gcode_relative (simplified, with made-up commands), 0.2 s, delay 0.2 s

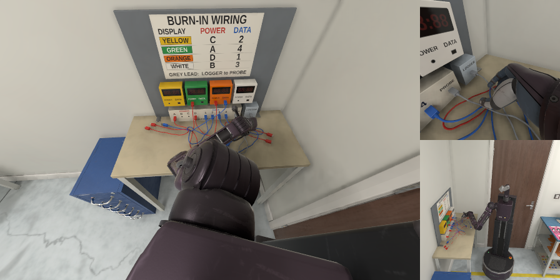R -4 -624 86, 28 -59 -76, -90 -43 0, 16, tips 13 19 105, 12 60 105, 5 37 62, -8 34 55, -18 33 50. Base. Head -78 52. Camera 65 -76 609, 13 -60 -79, -98 -21 0

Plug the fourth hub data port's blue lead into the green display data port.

G91 G1 X2.8 Y6.0 Z0.3 A-0.3 B-0.3 C8.3 S16.0
